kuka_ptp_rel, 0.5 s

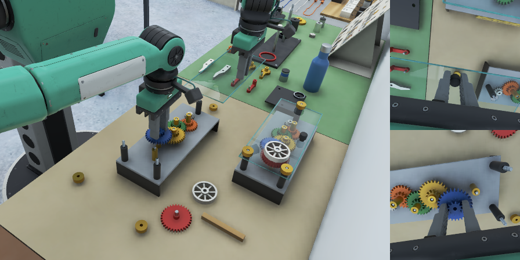R joints 93 35 -93 113 -88 89 -104, 505 -103 101, -1 0 -100, 5 -100 0, 25. L joints 96 41 -89 103 95 -94 62, 578 184 150, 0 0 -100, 0 -100 0, 17. Torso joints 502. Base. Camera 843 -570 605, -35 67 -65, 85 52 9

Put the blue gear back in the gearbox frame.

R: PTP_REL {A1 -0.72, A2 -0.06, A3 -0.50, A4 0.18, A5 -1.13, A6 -0.62, A7 0.26}
R: GRIP(0.0)
L: GRIP(0.2)
